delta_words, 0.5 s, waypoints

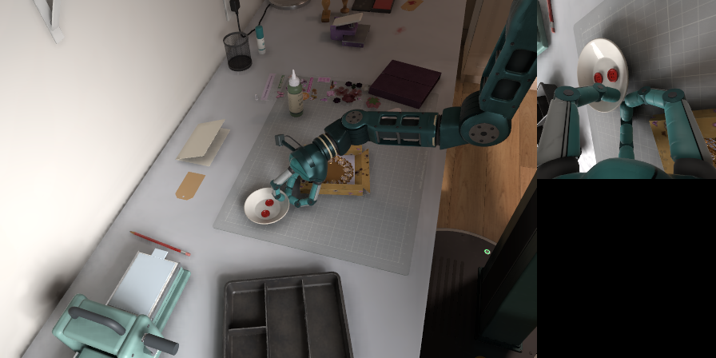R -47 836 648, -54 80 -27, 71 61 36, 6, tips 0 -19 138, 6 3 135, -7 4 134. Camera 1596, -8 75 65, 99 11 0

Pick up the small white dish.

R left 1 up 25 near 1 tipnear 5 tipleft 10 close 6t500518488i483490484m512493487
